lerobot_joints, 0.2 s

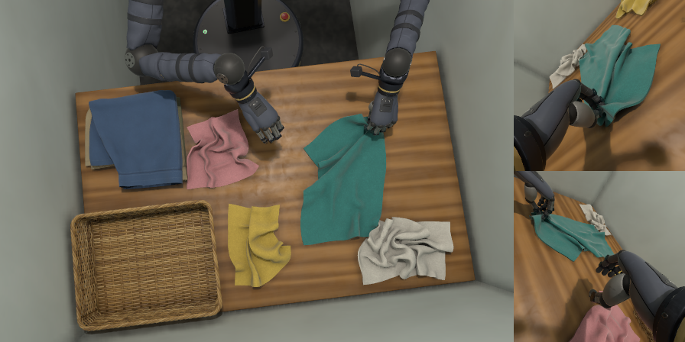R joints 51 24 -47 110 37 -82 28, 561 -34 137, 14 7 -99, 85 50 16, 40, tips 16 22 124, 21 76 125, 4 79 125, -13 83 122, -27 84 109. L joints 35 50 -36 101 46 -62 19, 595 280 34, 8 -2 -100, -97 24 -8, 0, tips 13 -48 120, 22 -59 126, 4 -59 126, -13 -52 121, -28 -54 110. Torso joints 640. Base. Camera 784 -112 1169, -9 2 -100, 19 98 0
{"right_j1.pos": 51.0, "right_j2.pos": 24.2, "right_j3.pos": -46.6, "right_j4.pos": 110.5, "right_j5.pos": 36.6, "right_j6.pos": -81.6, "right_j7.pos": 28.2, "right_grip.pos": 42, "right_thumb_x.pos": 15.7, "right_thumb_y.pos": 22.5, "right_thumb_z.pos": 123.7, "right_index_x.pos": 21.1, "right_index_y.pos": 76.4, "right_index_z.pos": 124.8, "right_middle_x.pos": 3.9, "right_middle_y.pos": 79.3, "right_middle_z.pos": 124.8, "right_ring_x.pos": -12.7, "right_ring_y.pos": 82.5, "right_ring_z.pos": 121.6, "right_little_x.pos": -27.4, "right_little_y.pos": 84.3, "right_little_z.pos": 109.2, "left_j1.pos": 35.3, "left_j2.pos": 49.6, "left_j3.pos": -35.7, "left_j4.pos": 100.5, "left_j5.pos": 46.2, "left_j6.pos": -61.8, "left_j7.pos": 19.5, "left_grip.pos": 0, "left_thumb_x.pos": 12.8, "left_thumb_y.pos": -48.4, "left_thumb_z.pos": 120.4, "left_index_x.pos": 22.1, "left_index_y.pos": -58.5, "left_index_z.pos": 125.5, "left_middle_x.pos": 3.5, "left_middle_y.pos": -59.3, "left_middle_z.pos": 125.9, "left_ring_x.pos": -12.7, "left_ring_y.pos": -52.5, "left_ring_z.pos": 121.5, "left_little_x.pos": -27.9, "left_little_y.pos": -53.9, "left_little_z.pos": 109.5, "t1.pos": 640.1, "forward.pos": 0.0, "left.pos": 0.0, "turn_left.pos": 0.0}

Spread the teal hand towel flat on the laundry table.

{"right_j1.pos": 53.1, "right_j2.pos": 19.4, "right_j3.pos": -49.1, "right_j4.pos": 101.4, "right_j5.pos": 39.9, "right_j6.pos": -76.8, "right_j7.pos": 20.6, "right_grip.pos": 57, "right_thumb_x.pos": 15.4, "right_thumb_y.pos": 11.9, "right_thumb_z.pos": 124.2, "right_index_x.pos": 20.8, "right_index_y.pos": 82.2, "right_index_z.pos": 125.3, "right_middle_x.pos": 3.9, "right_middle_y.pos": 82.2, "right_middle_z.pos": 125.2, "right_ring_x.pos": -12.7, "right_ring_y.pos": 82.3, "right_ring_z.pos": 121.6, "right_little_x.pos": -27.4, "right_little_y.pos": 83.9, "right_little_z.pos": 109.1, "left_j1.pos": 35.3, "left_j2.pos": 49.6, "left_j3.pos": -35.7, "left_j4.pos": 100.5, "left_j5.pos": 46.2, "left_j6.pos": -61.7, "left_j7.pos": 19.5, "left_grip.pos": 0, "left_thumb_x.pos": 21.0, "left_thumb_y.pos": -80.3, "left_thumb_z.pos": 99.4, "left_index_x.pos": 19.9, "left_index_y.pos": -34.0, "left_index_z.pos": 114.1, "left_middle_x.pos": 4.4, "left_middle_y.pos": -44.8, "left_middle_z.pos": 118.6, "left_ring_x.pos": -12.5, "left_ring_y.pos": -52.0, "left_ring_z.pos": 122.1, "left_little_x.pos": -27.8, "left_little_y.pos": -53.8, "left_little_z.pos": 109.6, "t1.pos": 640.1, "forward.pos": -0.1, "left.pos": 0.0, "turn_left.pos": 0.0}
